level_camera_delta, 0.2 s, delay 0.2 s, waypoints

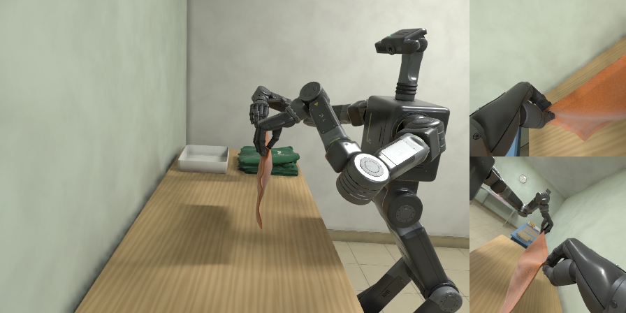R 129 296 1422, -4 82 -57, -7 -57 -82, 0, tips 16 48 121, 16 60 125, 4 56 124, -12 53 122, -28 55 109. L 103 296 1050, -17 99 1, 98 17 -4, 0, tips 15 -40 125, 21 -52 126, 6 -49 126, -13 -47 121, -28 -49 109. Base. Camera 678, 1 29 96, 100 -5 0

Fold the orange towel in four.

R497507500500499500501t504526485i503478491m500493496r500500500l500501500 L497506500500500500500t506460476i498524488m499513492r500499501l500499500 B500500500
